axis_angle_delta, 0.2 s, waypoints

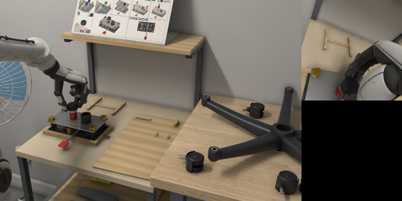R 560 72 123, 1 1 -100, 93 -36 0, 36, tips 18 37 176, 34 94 178, 9 96 178, -15 61 79, -31 59 72. Base. Camera -494 -785 785, 81 39 -44, 43 -90 1

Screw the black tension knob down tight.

position: 0.0 -0.1 0.0; rotation: -0.09 0.38 -0.92 0.7; gripper: 2.3; thumb: 0.2 0.3 0.0; index: -0.1 -0.1 0.0; middle: 0.0 -0.1 0.0; ring: 0.0 0.0 0.0; little: 0.1 0.0 0.0
base: 0.0 0.0 0.0
